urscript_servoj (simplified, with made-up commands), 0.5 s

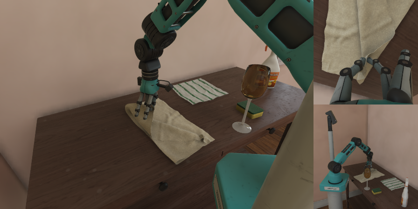R joints -47 47 92 0 41 -109, 383 397 87, 1 1 -100, -91 40 0, 0, tips 0 -6 124, 19 77 116, 0 8 125, -19 76 117. Camera -189 307 452, 85 10 -52, 10 -99 -3
servoj([-0.8290, 0.8140, 1.6038, -0.0015, 0.7117, -1.8954])
rq_move(255)
set_thumb([0.000, -0.006, 0.124])
set_index([0.019, 0.077, 0.116])
set_middle([0.000, 0.008, 0.125])
set_ring([-0.019, 0.076, 0.117])

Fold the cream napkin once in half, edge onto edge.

servoj([-0.6736, 0.9410, 1.3489, 0.0135, 0.8443, -2.1329])
set_thumb([0.000, 0.004, 0.119])
set_index([0.019, 0.078, 0.115])
set_middle([0.000, -0.005, 0.119])
set_ring([-0.019, 0.073, 0.119])
